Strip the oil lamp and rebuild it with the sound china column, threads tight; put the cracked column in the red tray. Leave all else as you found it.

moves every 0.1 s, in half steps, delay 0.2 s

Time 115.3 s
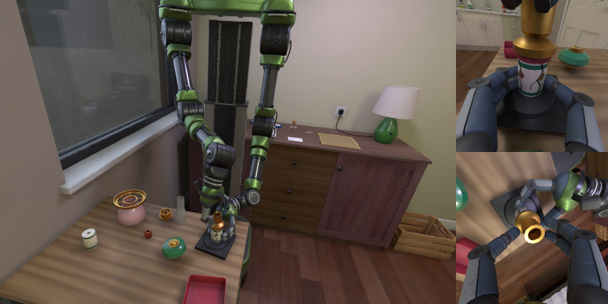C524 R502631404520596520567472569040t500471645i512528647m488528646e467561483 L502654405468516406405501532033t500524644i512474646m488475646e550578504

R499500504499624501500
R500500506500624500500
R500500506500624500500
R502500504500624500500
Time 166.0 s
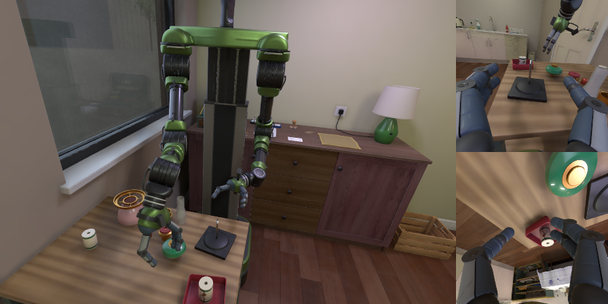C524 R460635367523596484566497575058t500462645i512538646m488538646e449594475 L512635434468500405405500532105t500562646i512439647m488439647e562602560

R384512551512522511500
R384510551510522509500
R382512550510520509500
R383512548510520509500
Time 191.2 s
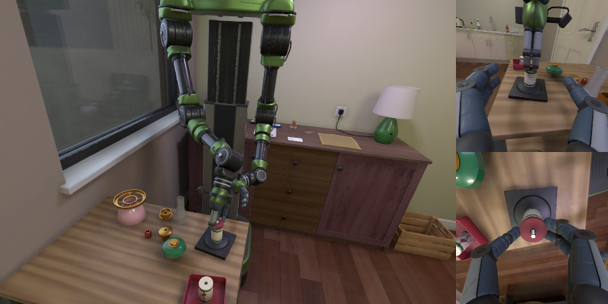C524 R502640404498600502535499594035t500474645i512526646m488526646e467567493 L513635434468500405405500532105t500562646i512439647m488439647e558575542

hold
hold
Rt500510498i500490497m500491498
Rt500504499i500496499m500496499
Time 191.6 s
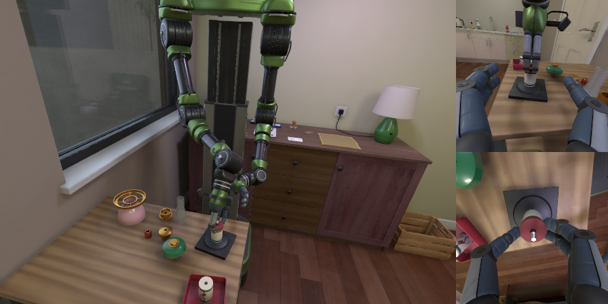C524 R502641404498600502535499594035t500474645i512526646m488526646e467567492 L513635434468500405405500532105t500562646i512439647m488439647e558575542

Rt500499500i500501500m500501500
Rt500498500i500502500m500502500
Rt500497500i500503500m500503500
Rt500497500i500504500m500504500
Rt500489500i500510500m500510500
Rt500486500i500513500m500513500
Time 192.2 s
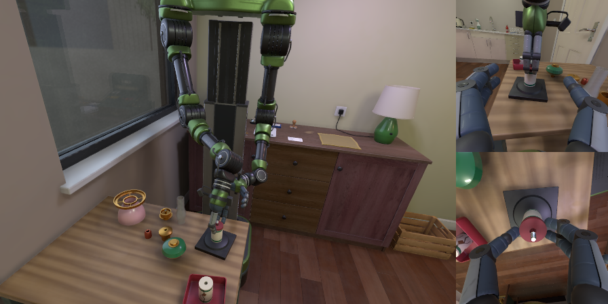C524 R502641404498600502535499594040t500471646i512529646m488529646e467567492 L513635434468500405405500532105t500562646i512439647m488439647e558575542

hold
hold
hold
hold
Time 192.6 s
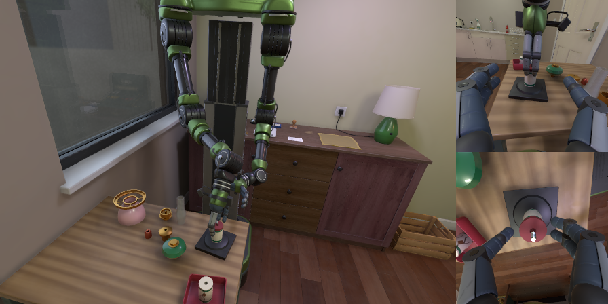C524 R502641404498600502535499594063t500459646i512540647m488540646e467567492 L513635434468500405405500532105t500562646i512439647m488439647e558575542

R500496503
R500478503
R497452503
R493422502
R482404502500502500500
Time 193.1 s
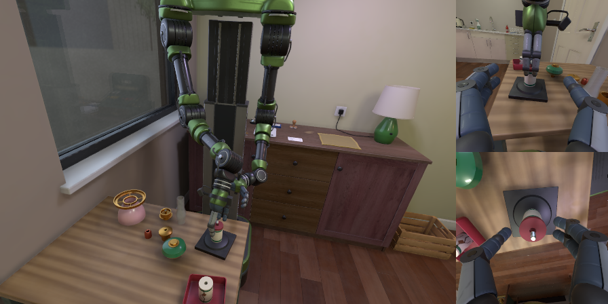C524 R502639404498600502535499593068t500457646i512542646m488542646e467567493 L513635434468500405405500532105t500562646i512439647m488439647e558575542

R453432504500510500500
R418480507500516500500
R396526508500522500500
R387546508499522499500
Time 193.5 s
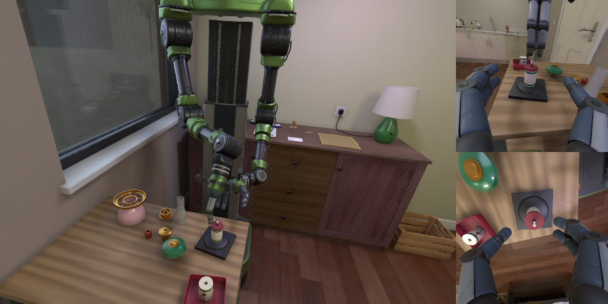C524 R497625404498600502539499592068t500457645i512542646m488542646e463569496 L513635434468500405405500532105t500562646i512439647m488439647e558575542

R390554508499522499500
R391554509499522499500
R393554508497522500500
R396552508497522500500
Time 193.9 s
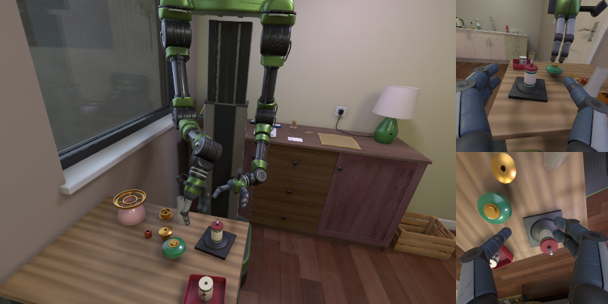C524 R477634405500600501551499586068t500457645i512542646m488542646e455573501 L513635434468500405405500532105t500562646i512439647m488439647e558575542

R406548509499520501500
R421538507500516500500
R451524504500510500500
R478512504
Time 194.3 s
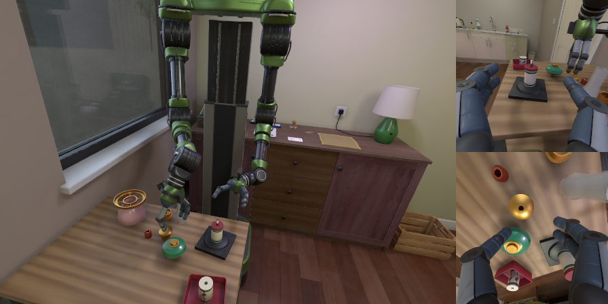C524 R459643406500600500562500578068t500457645i512542646m488542646e450574503 L513635434468500405405500532105t500562646i512439647m488439647e558575542

R496502502499502501500
R500498503
hold
Rt500502500i500497500m500497500
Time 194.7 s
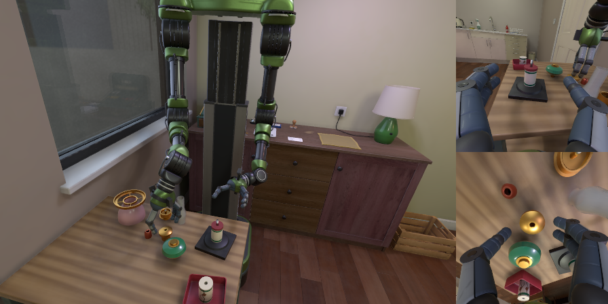C524 R454645406500600501565499576068t500457646i512542646m488542646e450574503 L513635434468500405405500532105t500562646i512439647m488439647e558575542

R500512500t500505500i500495500m500495500
R500528500
R499538501t500505500i500495500m500495500
R499536501t500505500i500495500m500495500
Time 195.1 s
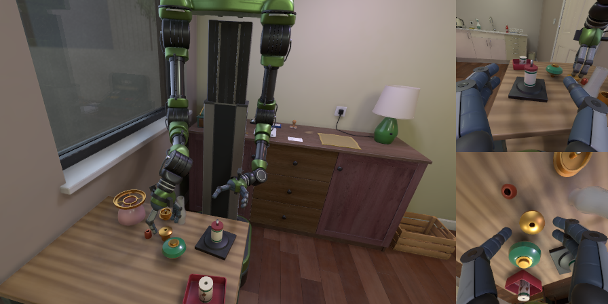C524 R454646406500600500565500576065t500458646i512540646m488540646e450574503 L513635434468500405405500532105t500562646i512439647m488439647e558575542

R499524501t500505500i500495500m500495500
Rt500505500i500495500m500495500
Rt500505500i500495500m500495500
Rt500505500i500495500m500495500
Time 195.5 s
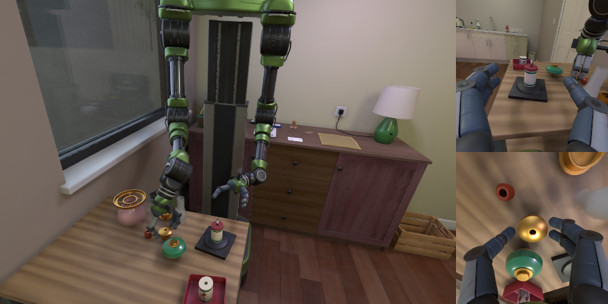C524 R454652406500600501565500576053t500464646i512535647m488535646e450573501 L513635434468500405405500532105t500562646i512439647m488439647e558575542

Rt500505500i500495500m500495500
Rt500501500i500495500m500499500
Rt500502500i500499500m500499500
Rt500508498i500495499m500495499
Rt500513496i500492498m500491498
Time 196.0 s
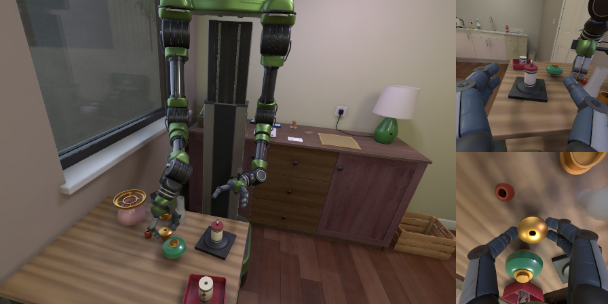C524 R454653406500600500565500576044t500469646i512529647m488530647e450573501 L513635434468500405405500532105t500562646i512439647m488439647e558575542

Rt500514496i500490498m500489498
R504478501i500489497m500488497
R507454501499498499500
R530432500500494500500
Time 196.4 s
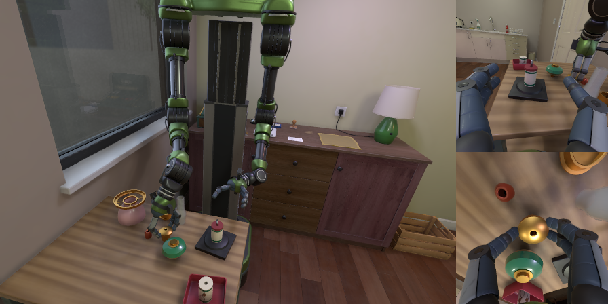C524 R454652406500600500565500576041t500471645i512529647m488530647e450573502 L513635434468500405405500532105t500562646i512439647m488439647e558575542

R554424500500488500500
R579430499500484500500
R596442498500480500500
R603450496501478501500
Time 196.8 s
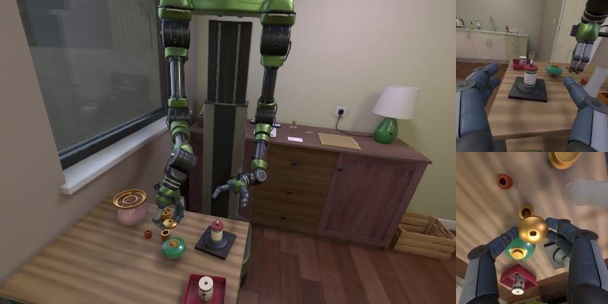C524 R463639406500600500560500580041t500471645i512529647m488530646e452574503 L513635434468500405405500532105t500562646i512439647m488439647e558575542

R606452496501478501500
R606454496501478499500
R605456498501478499500
R603464496501478499500
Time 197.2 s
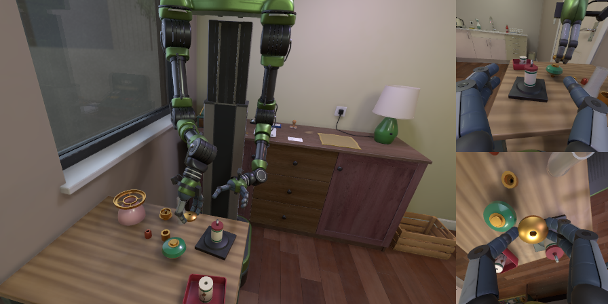C524 R482631405499600500548500587041t500471645i512529646m488530646e457572500 L513635434468500405405500532105t500562646i512439647m488439647e558575542

R599480498500480500500
R576508499500484500500
R545534501
R517538502
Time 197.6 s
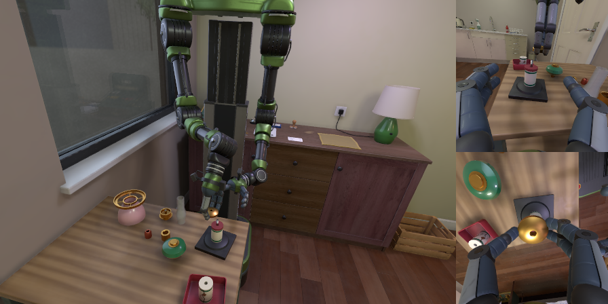C524 R500627404499600501537500593041t500471645i512529646m488530646e464569496 L513635434468500405405500532105t500562646i512439647m488439647e558575542

hold
hold
hold
hold
